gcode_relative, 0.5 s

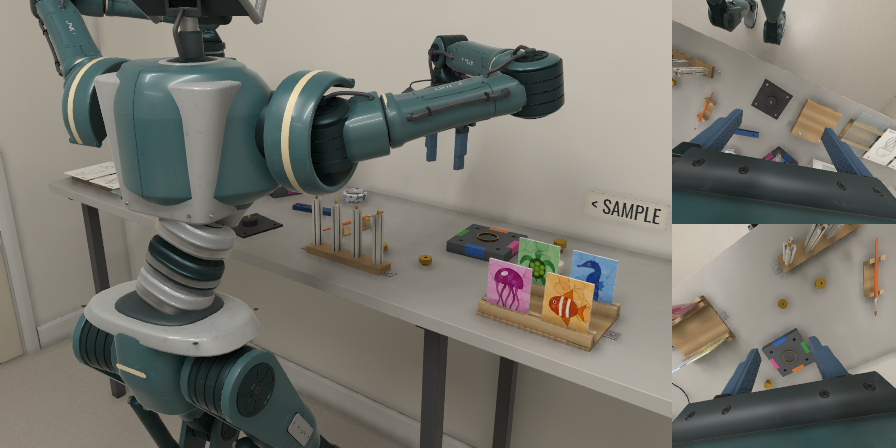R 446 -263 222, 0 1 -100, 43 90 0, 67. L 367 255 285, 0 0 -100, 0 100 0, 110. Base. Camera -747 -707 562, 81 47 -35, 50 -87 -1

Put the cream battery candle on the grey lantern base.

T1 G91 G1 X28.2 Y-104.8 Z-54.4 A0.0 B-0.2 C-20.6 S55.2
